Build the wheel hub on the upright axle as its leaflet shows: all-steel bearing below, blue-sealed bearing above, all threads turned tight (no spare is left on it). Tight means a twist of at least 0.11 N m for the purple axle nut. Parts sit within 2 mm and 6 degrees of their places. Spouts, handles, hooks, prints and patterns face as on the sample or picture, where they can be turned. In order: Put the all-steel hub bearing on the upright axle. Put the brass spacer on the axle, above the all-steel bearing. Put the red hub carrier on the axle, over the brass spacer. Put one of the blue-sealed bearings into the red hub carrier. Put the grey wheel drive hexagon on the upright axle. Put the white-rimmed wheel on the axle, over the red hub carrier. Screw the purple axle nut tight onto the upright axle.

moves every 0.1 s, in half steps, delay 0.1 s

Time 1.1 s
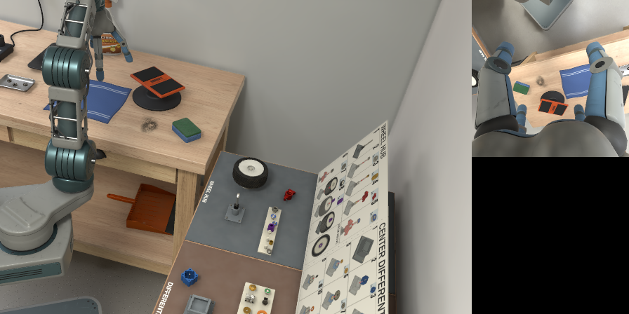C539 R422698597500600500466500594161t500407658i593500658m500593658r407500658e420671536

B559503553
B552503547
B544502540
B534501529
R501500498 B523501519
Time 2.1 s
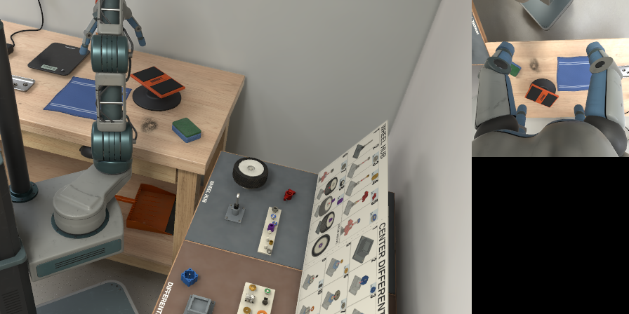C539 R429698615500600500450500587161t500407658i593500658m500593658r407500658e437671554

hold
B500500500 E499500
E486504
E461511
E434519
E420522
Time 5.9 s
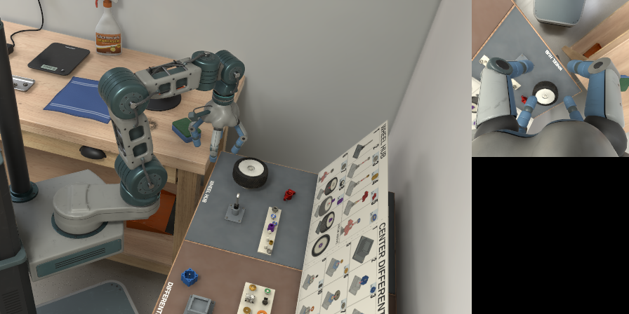C539 R517737548499600500516500599090t500446657i554500657m500554657r446500657e456671512

R583536440500520498500
R579534442498518498500
R568528449498514498500
R558524459498512498500
R545518470500510498500
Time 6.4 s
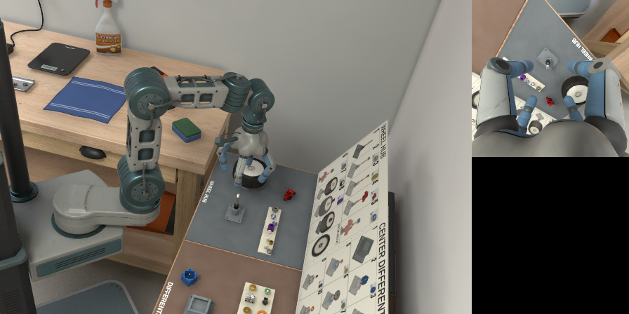C539 R537745533499600500531500595090t500446657i554500657m500554657r446500657e470671512

R533514478500508498500
R519508487
hold
hold
hold
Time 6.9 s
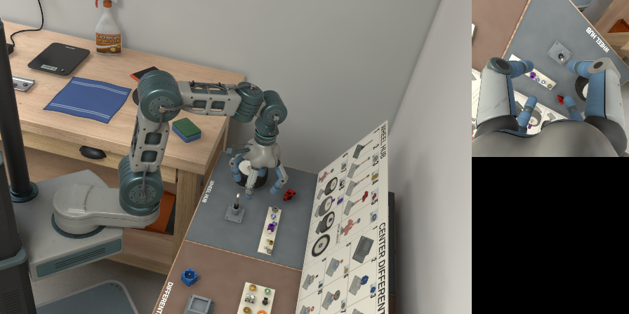C539 R543748529500600500536500593090t500446657i554500657m500554657r446500657e473672512

hold
hold
Rt500494502i511500502m500506502r489500502
Rt500481503i535500500m500519503r465500500
Rt500469502i557500489m500531502r443500489
Rt500470499i552500485m500533499r448500485
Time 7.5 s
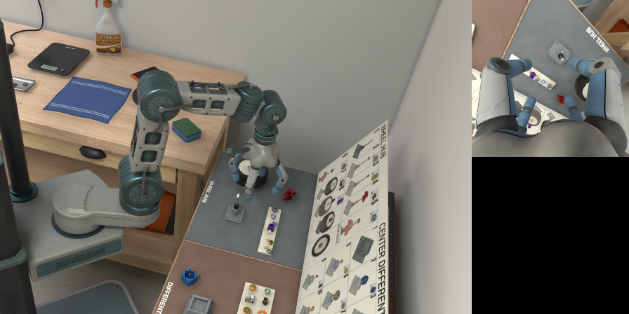C539 R543748529500600500535500594112t500434660i573500659m500565660r427500659e473672512

Rt500479497i538500482r462500482
Ri520500487m500512497r480500487
Rt500496499i510500492r489500492
Ri506500495
Rt500506500m500495500
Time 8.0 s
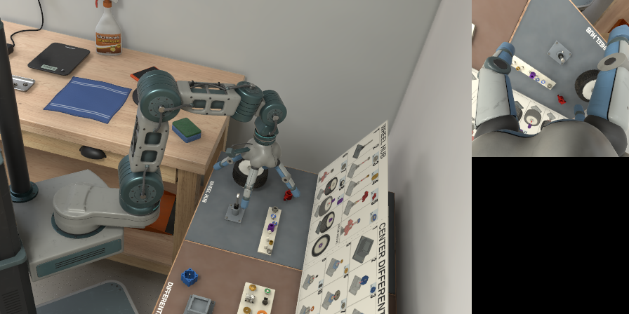C539 R543748529500600500535500594161t500407658i622500640m500593658r378500640e473672512

R502500496500502500500t500512500m500488500r499500499
R502502492500504500500m500488500r499500499
R505504488500508500500t500511499m500489499
R505504488500508500500t500511500m500489500
R507504486500510500500t500511500m500489500
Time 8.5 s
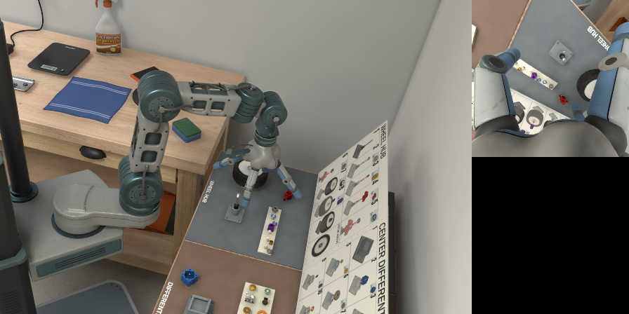C539 R543748527500600500539500592139t500422658i625500638m500579658r376500638e474672512

R507504482500510500500t500512500m500488500
R509504478500512500500t500511500m500489500
R509506476500514500500t500511500m500489500
R511506475500516500500t500512500m500488500
R511508473500516500500t500512500m500488500
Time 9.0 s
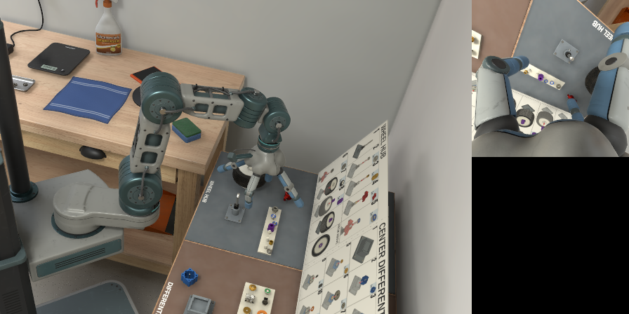C539 R545750522500600500549500587105t500439658i625500638m500563658r376500638e476672510

R514508469500518500500t500512500m500488500
R514508467500520500500t500512500m500488500
R514508467500520500500t500512500m500488500
R514508467498520500500t500513500m500488500
R514508467498522500500t500513500m500487500
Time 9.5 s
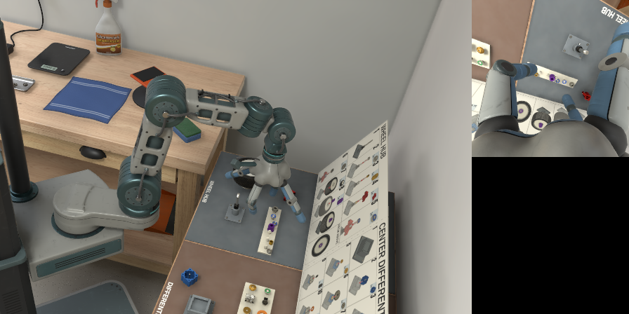C539 R549752513500600500563500578069t500458658i625500638m500546658r376500638e479673508

R514510467500522500500t500513500m500487500
R514510465500520500500t500513500m500487500
R514512465500520498500t500513500m500487500
R514516469500520498500t500513500m500487500
R511520471500518500500t500506500m500487500
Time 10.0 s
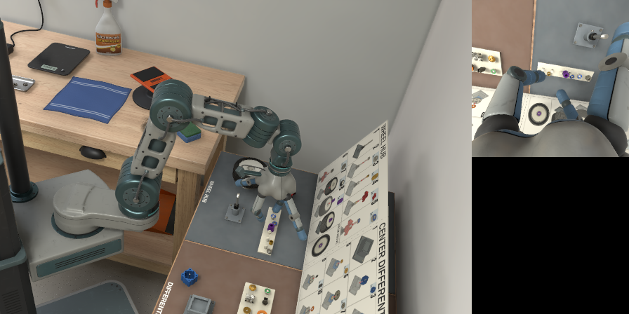C539 R553755505500600500577500564030t500478658i625500638m500527658r376500638e483674505

R511522475500516500500t500506499m500488499
R509526478500512500500t500509496i498500501m500488494r501500501
R507526484500510500500t500503500i499500500m500496500r500500499
R505526488500508500500t500508496i498500502m500487493r501500501
R502524492t500498502i501500499m500501503r499500499
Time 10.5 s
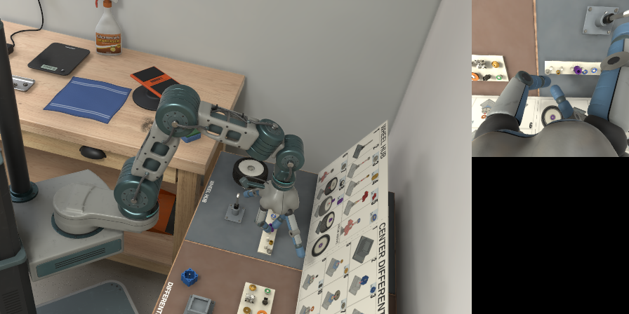C539 R555761499500600500584500554005t500488656i623500639m500512656r377500639e487675503

R500522496t500507496i499500501m500490494r502500502
R502520498498502500500t500496502i501500499m500506503r499500499
R502518498
R500516500r499500499
R498512500m500503502
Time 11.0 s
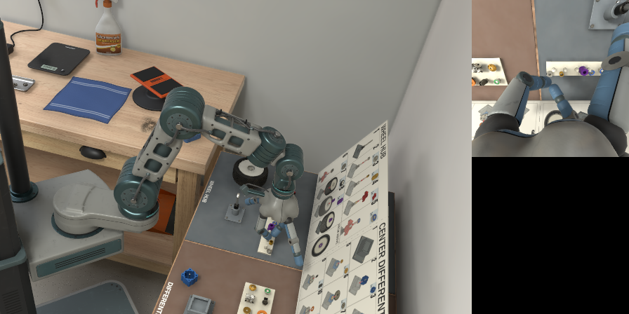C539 R556767498500600500585501552006t500488657i624500638m500512656r376500638e489676503

R500508500
R500506500
R500504500
hold
hold
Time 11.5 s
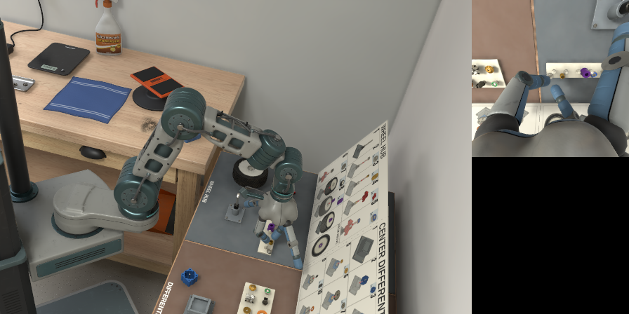C539 R555769498500600500585501552008t500487657i624500638m500514658r376500638e489676503

R504516500502496500500
R506532498502492498500
R508538496500492498500
R504532498500492500500
R502526498
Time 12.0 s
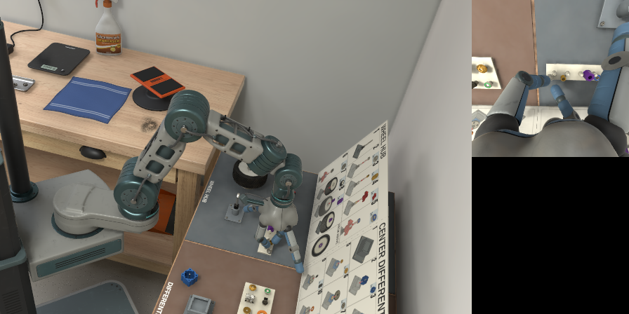C539 R557775497500600500583500556008t500487657i624500638m500514658r376500638e492678502

R502522498
R500518500
R500516500
R500512500
hold
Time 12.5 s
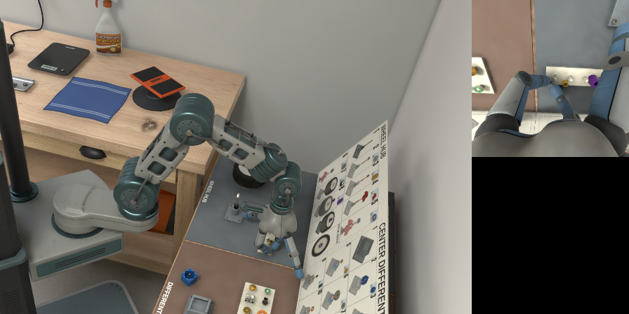C539 R557780497500600500582500557008t500487657i624500638m500514657r376500638e494679502

hold
Rt500499500m500495500
hold
Rm500498500
Rt500505498i498500502m500495497r502500501
Ri495500504m500495496r505500504
Rt500506498i494500505m500494497r506500505
Rt500504499i494500505m500494497r503500503
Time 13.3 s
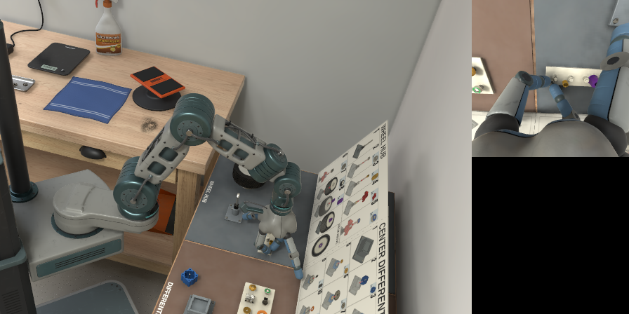C539 R557780497500600500582500557003t500489656i620500641m500510656r380500641e494679502

Rt500503499i496500504r503500503
Rt500504498i495500504m500493496r505500504
R500504500t500504498i494500504m500492496r506500505
R500500500t500505498i497500502m500493496r505500504
R500494500t500505498i496500503m500492496r504500503
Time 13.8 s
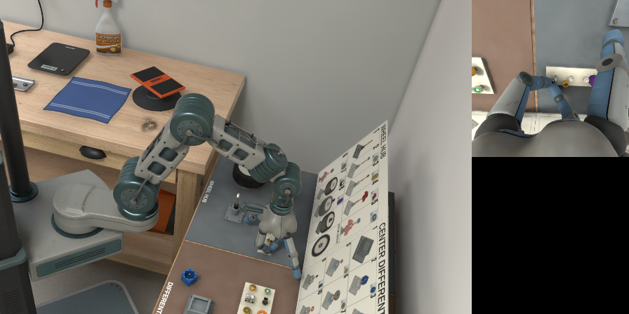C539 R557779497500600500582500557000t500491655i613500647m500507655r386500647e494679502

R500488500t500505497i495500503m500491495r501500501
R498484500t500506496i494500504m500490494r501500501
R500482500t500507496m500488493r502500501
R500480500i495500503m500487492r501500500
Rt500508495i495500503m500486491r501500501
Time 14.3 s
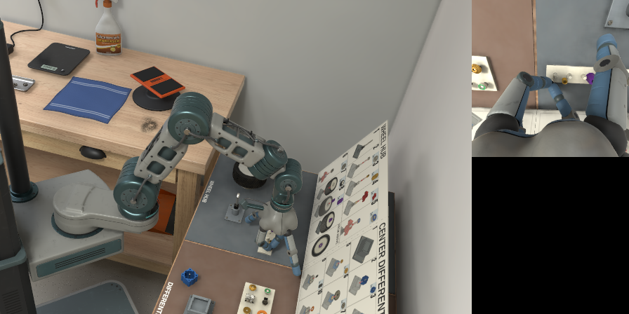C539 R557776497500600500582500557000t500491655i607500651m500507655r389500649e493678502

Rt500509495i495500503m500485491r505500503
R500500500t500510494i495500502m500485490r507500504
Ri496500502r504500503
Ri496500502r505500503
R500492500
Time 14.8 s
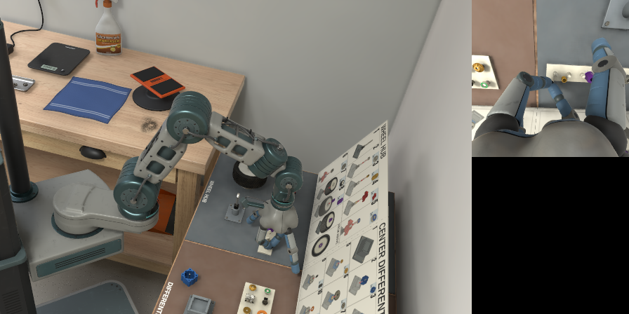C539 R557775497500600500582500557000t500491655i600500655m500507655r394500652e492678502

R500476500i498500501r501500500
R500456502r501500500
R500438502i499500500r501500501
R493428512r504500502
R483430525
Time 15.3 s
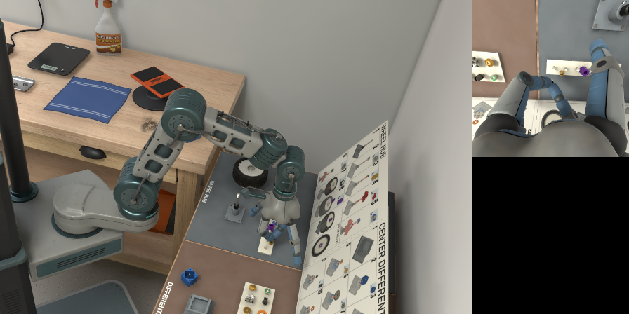C539 R556763498500600500582499557000t500491655i598500656m500507655r397500654e488675503

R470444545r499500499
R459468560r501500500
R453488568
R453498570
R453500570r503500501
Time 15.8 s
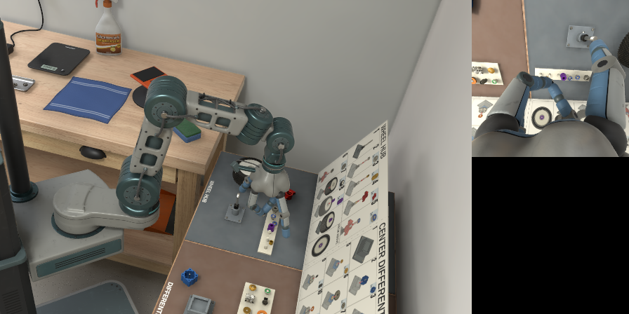C539 R546755513501600500582499557000t500491655i598500656m500507655r400500655e476672510

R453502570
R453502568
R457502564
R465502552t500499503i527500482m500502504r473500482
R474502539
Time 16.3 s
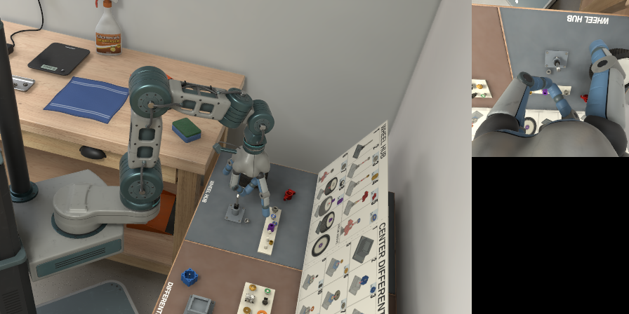C539 R535755530501600500582500557000t500491655i602500653m500506655r398500654e466671515

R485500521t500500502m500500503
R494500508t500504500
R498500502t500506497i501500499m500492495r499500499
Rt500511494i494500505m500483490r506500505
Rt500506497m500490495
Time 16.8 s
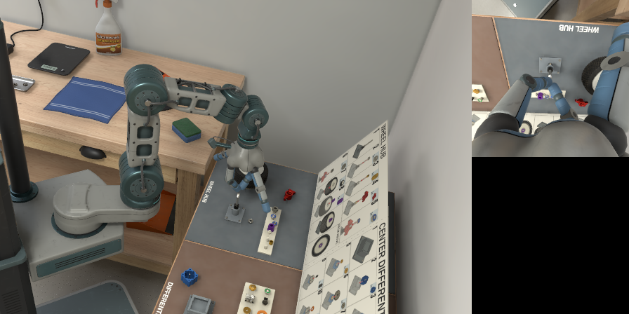C539 R532755533500600500582500557000t500492657i622500639m500507657r378500640e465671516

Rt500503499i493500505m500495498r507500505
R502500498500492500500t500501499i497500503m500497498r503500503
R508500496500480500500t500498499i502500499m500501498r498500499
R516500493500460500500t500494500i506500495m500506500r494500495
R525500489500442500500t500494500i507500494m500508500r493500494
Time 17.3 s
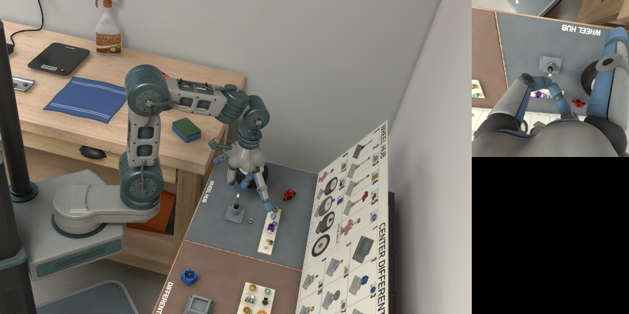C539 R534755532500600500572500569000t500490657i619500642m500508657r381500642e467671515

R529504485500426500500
R533508486500418500500m500504500
R535516486500412500500i501500499m500501500
R533528486500410498500t500501500
R527544487500420498500m500499500
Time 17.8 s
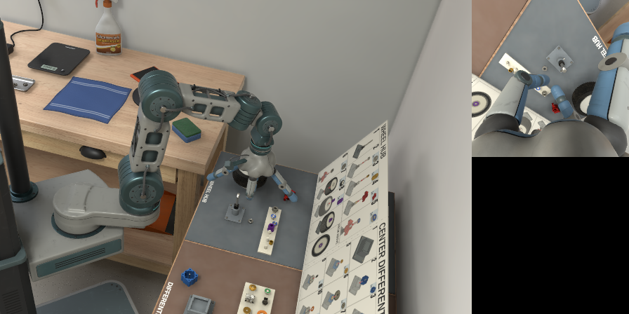C539 R543759528499600500506500600011t500485657i624500638m500515657r376500638e476672512

R518560491500438498500
R510564496500460500500
R502550498500478500500
R498530500
R498512500500498498500
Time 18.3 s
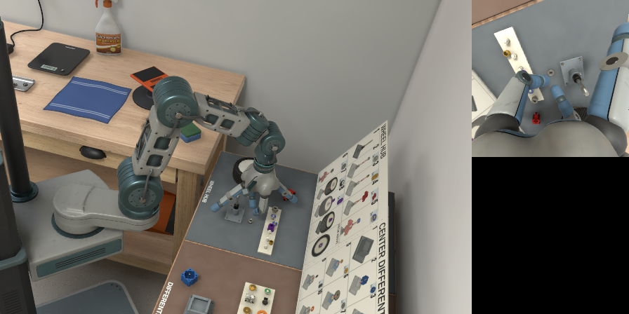C539 R545772527499600500472500596009t500486657i624500638m500514657r376500638e483674511

hold
hold
R498516496500510500500
R496532494500518500500
R496534494500516500500
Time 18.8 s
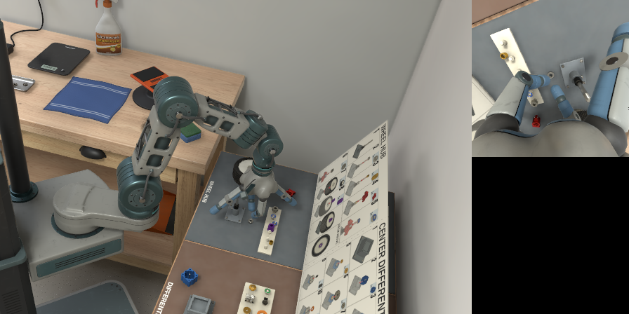C539 R545776526500600500478500598009t500486657i624500638m500514657r376500638e484674511

R496528496500510500500
R498524498
R500522500
hold
hold
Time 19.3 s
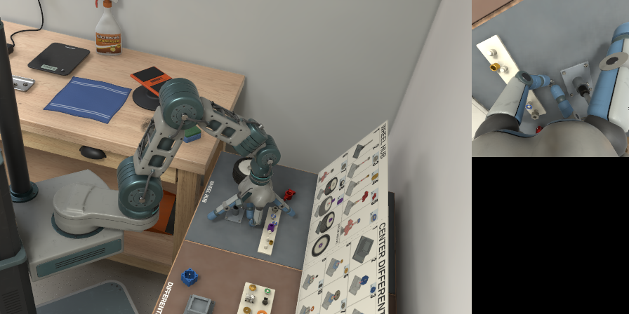C539 R544781526500600500483500598009t500486657i624500638m500514657r376500638e486675512

R500504500t500504500m500501500
hold
Rt500504500
Rt500505500
Rt500506500
Rt500502499m500499499
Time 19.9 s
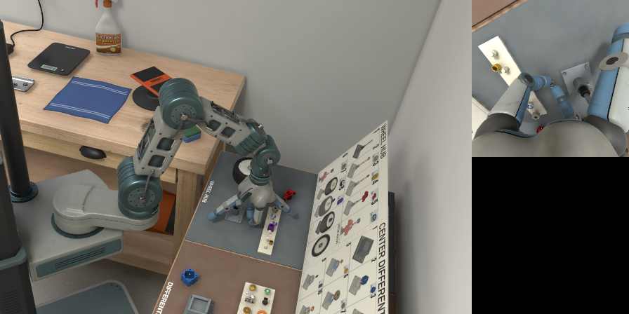C539 R544781525500600500483500599007t500490659i624500638m500515657r376500638e486675512

Rt500505496i498500502m500492496r501500501
Ri496500504m500491496r503500503
Rt500505497i495500504r504500504
R498504502500500500500t500505498
Ri497500503m500495498r504500503
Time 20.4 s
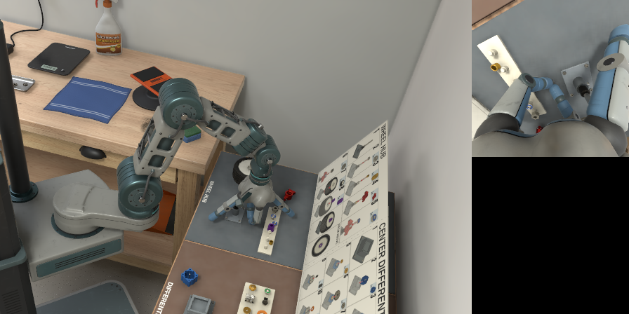C539 R544781526500600500483500598000t500494655i619500642m500510655r379500641e486675512

Rt500504498i493500505m500493497r503500503
Rt500505497i493500505m500492496r504500503
R498504502m500491495r506500504
R498498502t500506497i494500504m500490495
R500492500t500507496i494500504m500489494r506500505
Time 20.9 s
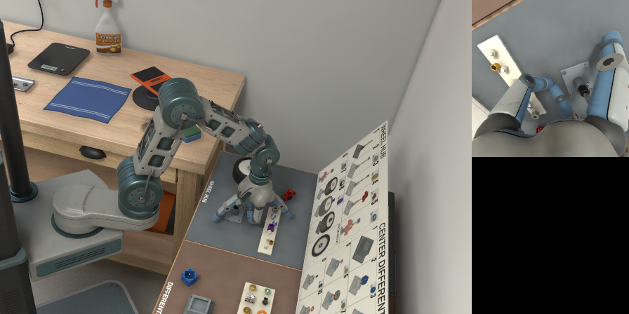C539 R544781526500600500483500598000t500493656i612500648m500510655r386500646e486675512

R500486492500498500500t500508496i494500504m500488493r507500505
R503482480500496500500t500509495i494500504m500487492r507500505
R504488460500490500500i494500503m500486492r503500502
R507494440500486500500t500510494i495500503m500484491r502500501
R507500428500482500500t500511493i496500502m500484490r502500501
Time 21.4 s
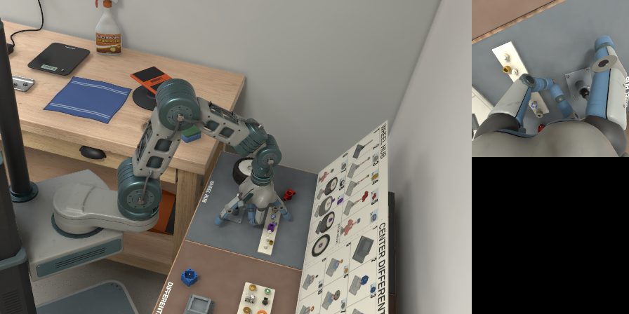C539 R545778518500600500476500597000t500494656i603500653m500510655r393500651e484674508

R508500424500482500500i496500502r503500501
R508500426500482500500i496500502r504500502
R509500432500484500500r504500502
R516500451498486500500r506500503
R522502467498490500500
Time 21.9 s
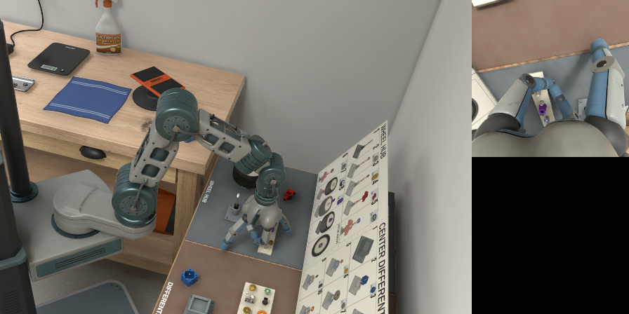C539 R548778501500600500462500592000t500494656i599500655m500510655r398500654e486675499

R517508483
R510510492
R506506498
hold
R500502500
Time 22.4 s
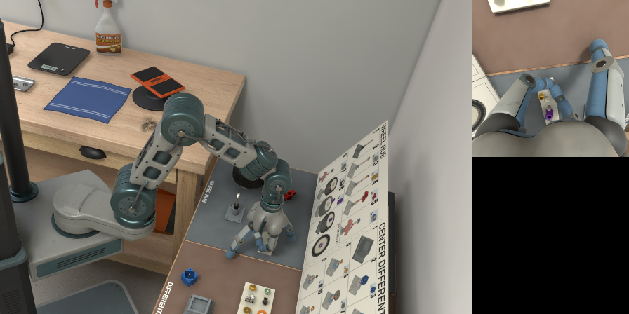C539 R551779498500600500460500592000t500494656i598500656m500510655r401500655e489677498

hold
hold
Rt500509494i502500499m500486491r499500499
Rt500501498i512500493m500494496r488500494
R500502500500498500500t500492501i518500489m500504501r482500489
Rt500489502i519500488m500508502r478500485
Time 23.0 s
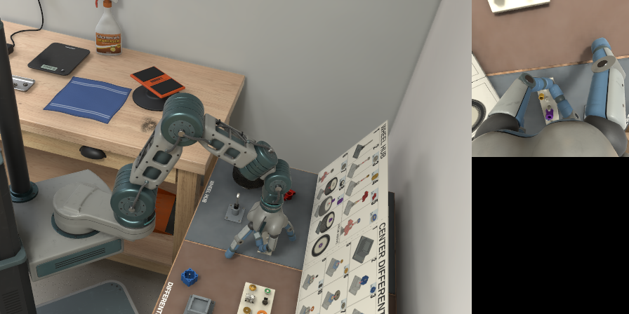C539 R551779498500600500459501591000t500492655i607500651m500509655r392500651e489677498

R500500500t500489503i516500488m500509503r484500488
Ri511500491m500508503
Rt500498501
Rt500501500m500501501r498500498
R500498500
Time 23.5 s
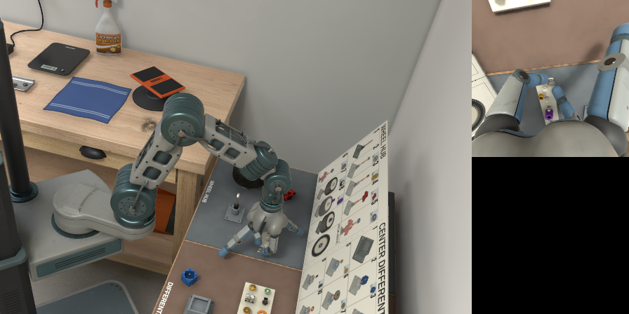C539 R550779498500600500459501591017t500482658i624500638m500518658r377500639e489677498

hold
R500488500t500488500m500512500
R500472500t500483500m500517500
R500462500
R500464500
R500474500
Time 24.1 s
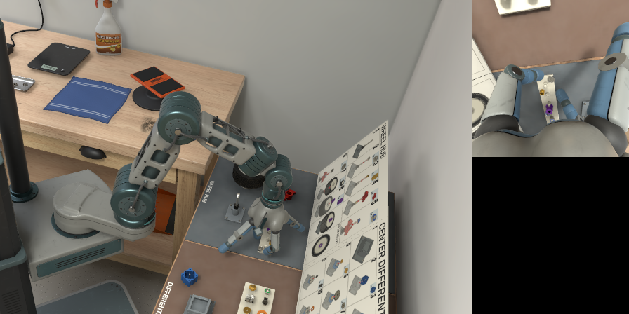C539 R550774498500600500459501591047t500467658i624500638m500533658r376500638e486675498

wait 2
R500500500
hold
Rt500499500
Rt500491502m500508502
Rt500472505m500527505
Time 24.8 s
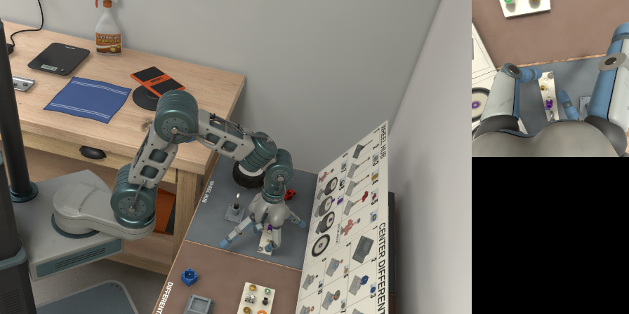C539 R550771498500600500459501591051t500465658i624500638m500535658r376500638e485675498

Rt500455503m500547503
Rt500454498m500550498
Rt500467495m500536495
Rm500519495
hold
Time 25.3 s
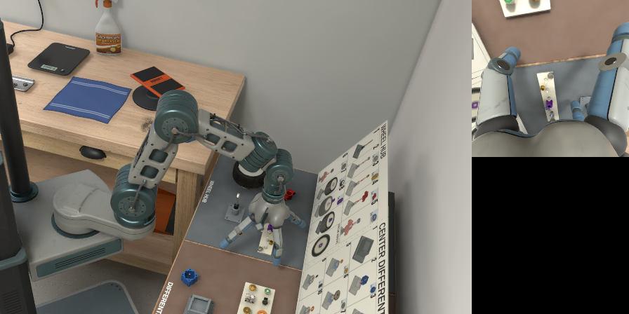C539 R550771498500600500459501591160t500410659i624500638m500589659r376500638e485675498

Rt500498499
Rt500505499m500495499
Rt500512500m500489500
R500502500t500512500
Rt500511500m500489500
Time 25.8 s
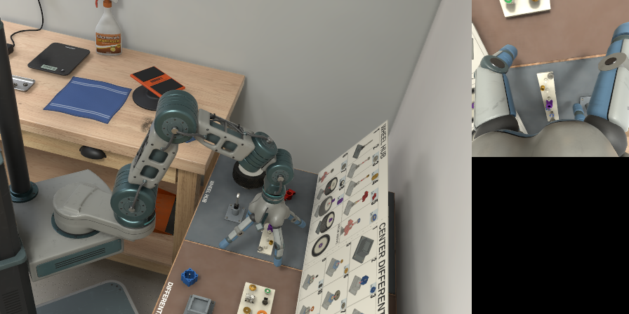C539 R550771498500600500459501591148t500417658i624500638m500584658r376500638e485675498

R500504500t500511499m500490499
Rt500511499m500490499
R500504500t500511500m500490500
R500504500t500513500m500489500
R500504500t500513500m500488500
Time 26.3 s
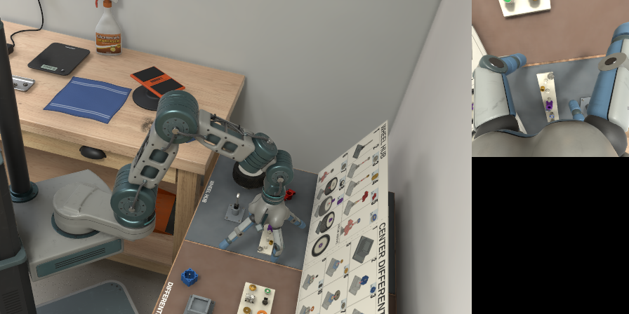C539 R550772498500600500459501591116t500434657i624500638m500569658r376500638e486675498

R500504500t500512500m500489500
R500506500t500512500m500489500
R500506500t500512500m500488500
R500506500t500512492m500488500
R498504500t500512482m500488497
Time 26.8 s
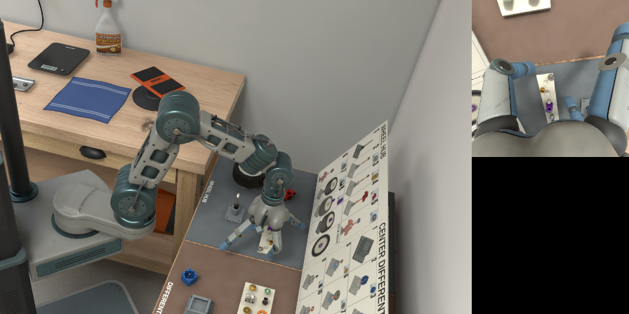C539 R550774498500600500459501591079t500454656i624500638m500552658r376500638e486675498

R498504500t500513472m500488486
R500506500t500511478m500488479
R500506500t500510487m500487473
R500506500t500510496m500489480
R500506498t500511499m500489488
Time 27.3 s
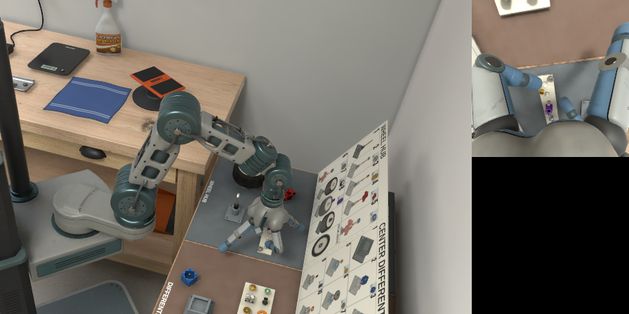C539 R550775498500600500459501591042t500472628i624500638m500533632r376500638e487676498

R500506498t500505500m500490496
R500506500t500505500m500494499
Rt500502500m500495500
R500504500m500495500
R500504500t500501499i499500500m500497498
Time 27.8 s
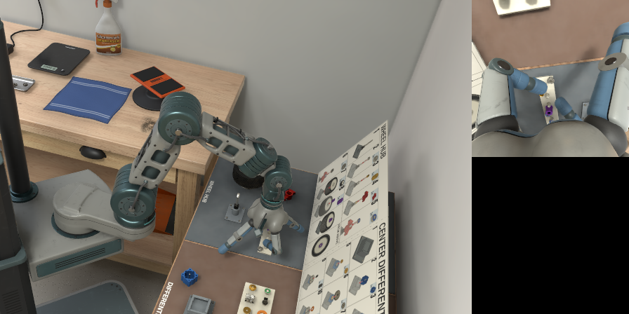C539 R550776498500600500459501591024t500480628i624500638m500523628r376500638e487676498

R500504500t500505496i497500503m500493494r503500502
R500504500t500502499i499500500m500498499r500500499
R498504500t500503498i496500504m500495497r503500503
Rt500497502i502500498m500501503r498500498
R500502500i502500498
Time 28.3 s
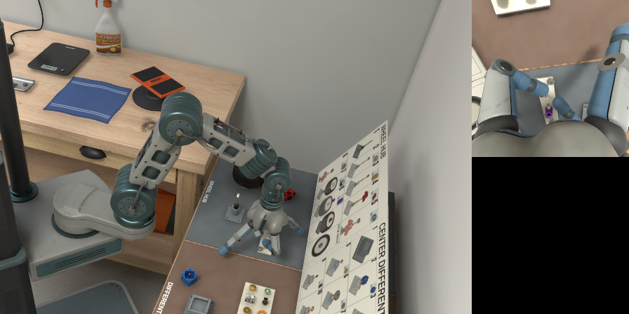C539 R550778498500600500459501591015t500483625i621500641m500517625r378500640e488676498

hold
R500502500
R500502500
hold
hold
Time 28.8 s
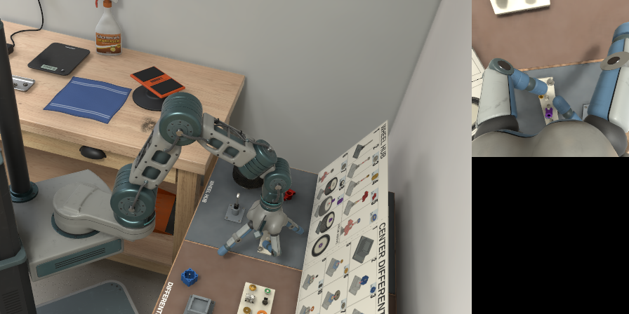C539 R550778498500600500459501591020t500480627i624500638m500519627r376500638e488676498

R500500500
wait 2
R500512500502498500500
R500524500502496500500
R500528500500496500500
R500524502500496500500
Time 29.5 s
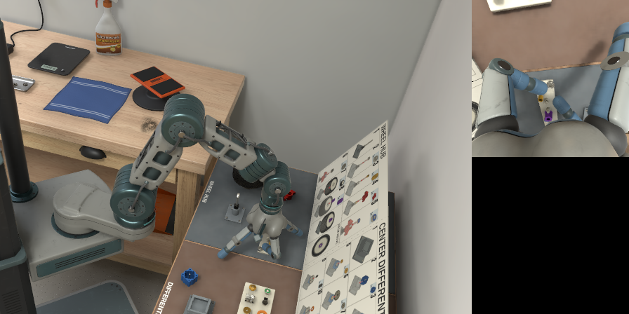C539 R550782498500600500457500590020t500480627i624500638m500519627r376500638e490677498

R500520502
R500518500
R500516500
R500514500
hold
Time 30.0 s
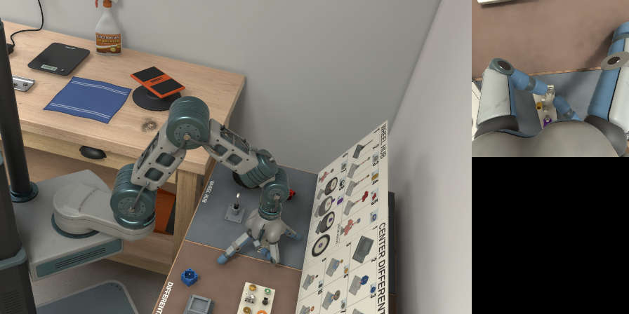C539 R550787498500600500456500590020t500480627i625500637m500519627r375500638e492678498

R498504500
Ri499500501
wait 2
Rt500505500m500495500
hold
Rt500505500
Rt500505500m500495500
